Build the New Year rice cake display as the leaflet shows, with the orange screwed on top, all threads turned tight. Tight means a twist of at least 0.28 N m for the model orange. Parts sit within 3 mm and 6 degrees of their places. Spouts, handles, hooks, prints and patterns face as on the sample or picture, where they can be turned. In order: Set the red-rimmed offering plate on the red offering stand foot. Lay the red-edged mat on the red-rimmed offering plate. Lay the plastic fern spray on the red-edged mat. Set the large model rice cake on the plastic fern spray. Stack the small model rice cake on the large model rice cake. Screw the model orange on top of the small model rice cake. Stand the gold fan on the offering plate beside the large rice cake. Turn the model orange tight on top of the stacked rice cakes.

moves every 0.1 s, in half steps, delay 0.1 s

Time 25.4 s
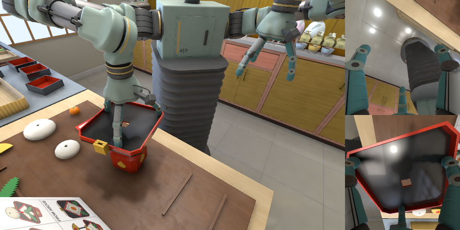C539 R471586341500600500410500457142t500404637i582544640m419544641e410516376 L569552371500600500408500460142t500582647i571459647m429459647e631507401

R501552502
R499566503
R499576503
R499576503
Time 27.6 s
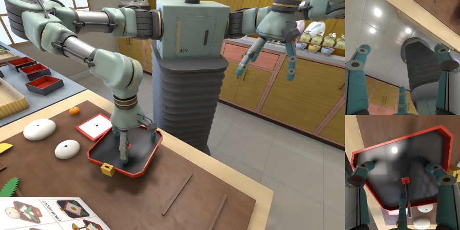C539 R471606341498600499410498457108t500431649i551529651m449530650e412526372 L569552371500600500408500460142t500582647i571459647m429459647e631507401

Rt500475491i539523485m462522486
Rt500493497i514508493m486508494
Ri500500499m500500499
Rt500503502i496498502m504498502
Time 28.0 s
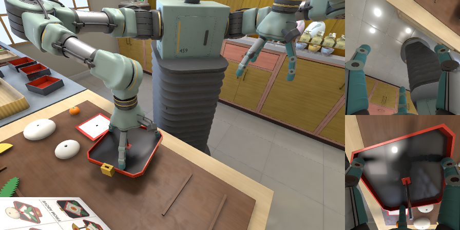C539 R471607341498600499410498457142t500409641i580547641m420546641e412526372 L569552371500600500408500460142t500582647i571459647m429459647e631507401

R501494502t500508504i492495505m508495505
R501484502
R497470504
R481458510500494500500m502499501
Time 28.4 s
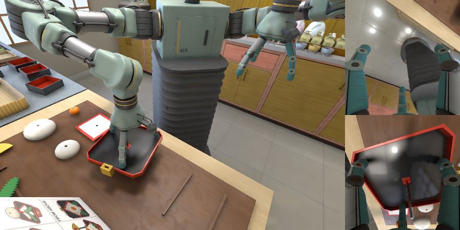C539 R471606341498600499410498457142t500416645i574543645m426542645e412526372 L569552371500600500408500460142t500582647i571459647m429459647e631507401

R456454523500488500500
R420466537500480500500
R392482552502472499500
R375498568502466499500
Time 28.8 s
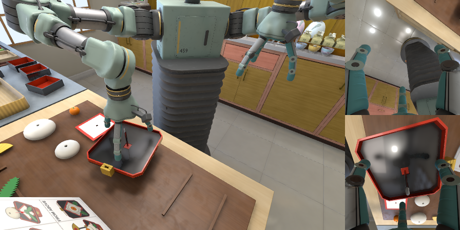C539 R465600344498600499412498453142t500417646i572541646m428541646e406524377 L569552371500600500408500460142t500582647i571459647m429459647e631507401

R374508582502464499500
R386514602502462499500e406574635
R403516616500462500500
R423518628501462502500
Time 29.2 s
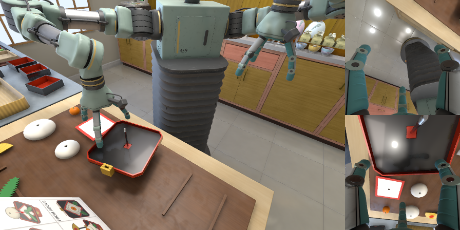C539 R445601355500600499423499437142t500417646i572541646m428541646e389531397 L569552371500600500408500460142t500582647i571459647m429459647e631507401

R438522632501464502500
R455534616501470502500
R467546592502478499500
R479548559502486499500
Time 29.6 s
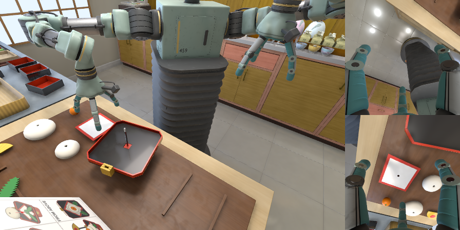C539 R433605376500600499437499422142t500417646i572541646m428541646e380545421 L569552371500600500408500460142t500582647i571459647m429459647e631508401

R490542532
R497528515
hold
hold
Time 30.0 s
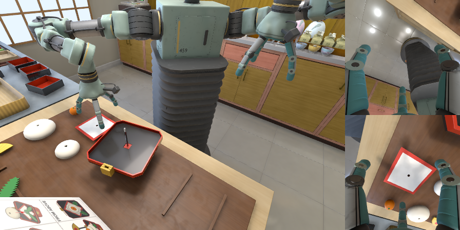C539 R431612383501600500442500418142t500417646i572541646m428541646e378550430 L569552371500600500408500460142t500582647i571459647m429459647e631508401

hold
hold
R503510501498500501500
R503524501e502484486
R504540503
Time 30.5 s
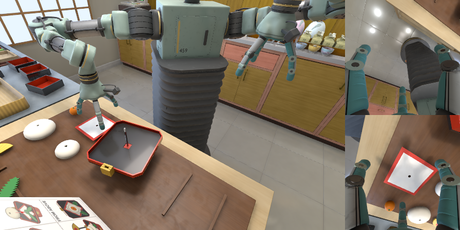C539 R431613383500600500442500418142t500417646i572541646m428541646e378550430 L569552371500600500408500460142t500582647i571459647m429459647e631508401

R504546503
R502546504
R501538502
R501524502
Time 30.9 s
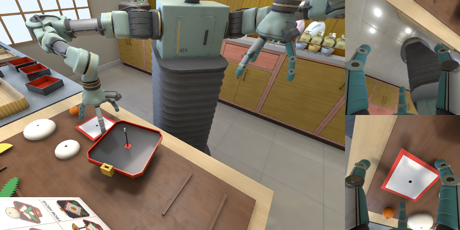C539 R431621383500600500442500418142t500417646i572541646m428541646e378548428 L569552371500600500408500460142t500582647i571459647m429459647e631508401

R501512502
hold
hold
hold
